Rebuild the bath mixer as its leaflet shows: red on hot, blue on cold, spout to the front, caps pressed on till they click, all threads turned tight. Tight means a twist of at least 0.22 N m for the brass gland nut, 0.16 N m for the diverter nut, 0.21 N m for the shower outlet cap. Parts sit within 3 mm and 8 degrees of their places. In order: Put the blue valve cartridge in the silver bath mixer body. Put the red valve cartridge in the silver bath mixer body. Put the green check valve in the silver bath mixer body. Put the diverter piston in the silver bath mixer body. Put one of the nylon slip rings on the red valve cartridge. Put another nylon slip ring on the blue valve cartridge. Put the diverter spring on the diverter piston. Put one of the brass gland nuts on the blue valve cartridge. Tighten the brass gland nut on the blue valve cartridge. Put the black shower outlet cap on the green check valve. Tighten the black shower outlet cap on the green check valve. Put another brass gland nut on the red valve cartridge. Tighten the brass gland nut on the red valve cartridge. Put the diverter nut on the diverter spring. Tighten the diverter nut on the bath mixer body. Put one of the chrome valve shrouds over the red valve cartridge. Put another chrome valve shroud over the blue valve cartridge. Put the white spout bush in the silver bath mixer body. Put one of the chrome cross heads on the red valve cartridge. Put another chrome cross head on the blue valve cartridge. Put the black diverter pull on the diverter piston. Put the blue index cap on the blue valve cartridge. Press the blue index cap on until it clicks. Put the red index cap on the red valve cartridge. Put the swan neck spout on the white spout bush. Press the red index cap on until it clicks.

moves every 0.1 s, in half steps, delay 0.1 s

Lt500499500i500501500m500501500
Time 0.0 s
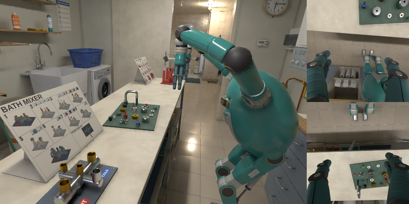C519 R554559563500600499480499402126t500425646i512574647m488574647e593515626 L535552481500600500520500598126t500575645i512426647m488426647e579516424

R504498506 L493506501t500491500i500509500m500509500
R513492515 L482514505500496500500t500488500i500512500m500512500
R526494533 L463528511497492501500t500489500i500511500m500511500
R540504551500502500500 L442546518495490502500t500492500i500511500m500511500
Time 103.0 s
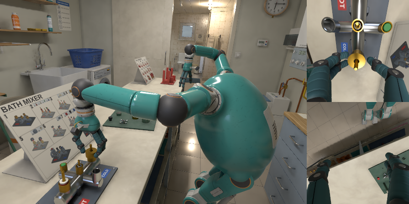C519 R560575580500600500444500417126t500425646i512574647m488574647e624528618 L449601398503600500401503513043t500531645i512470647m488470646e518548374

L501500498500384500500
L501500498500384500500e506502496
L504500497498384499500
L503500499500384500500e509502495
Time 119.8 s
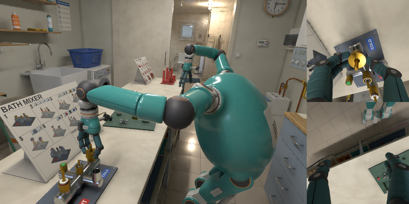C519 R560575580500600500444500417126t500425646i512574647m488574647e624527618 L450601397497600502578504438036t500527646i512474647m488474647e523549371

L500500500500534500500t500483494i500514496m500512496
L500500500500562500500t500477491i500519494m500518494e497502501
L498500499500590500500
L498500499500608500500i500519494m500518495e494500504
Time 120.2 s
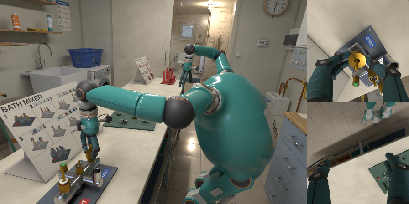C519 R560575580500600500444500417126t500425646i512574647m488574647e624527618 L450601397498600503554504416032t500525645i512475647m488475646e522549371

L498500499500614500500
L498498499500616500500e492506503
L498500499500616500500
L498500499502616501500
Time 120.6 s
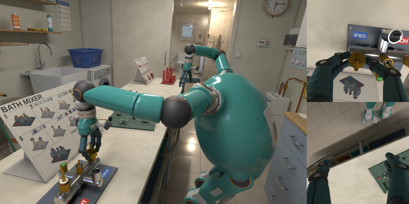C519 R560575580500600500444500417126t500425646i512574647m488574647e624528618 L450601397501600504473504404032t500525645i512475647m488475646e521549372

L498498499500618500500e491500505
L497500501500618500500
L497500501502616501500
L500500500501616503500e497502501
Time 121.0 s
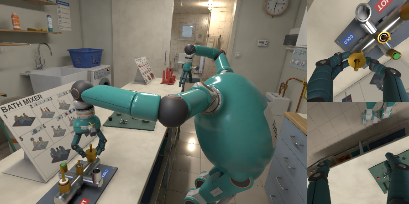C519 R560575580500600500444500417126t500425646i512574647m488574647e624527618 L449602398503600502409504458032t500524645i512475647m488475647e519548373

L499500502499616502500
L499500502500616500500
L499500502500616500500e497502501
L500500500502618501500
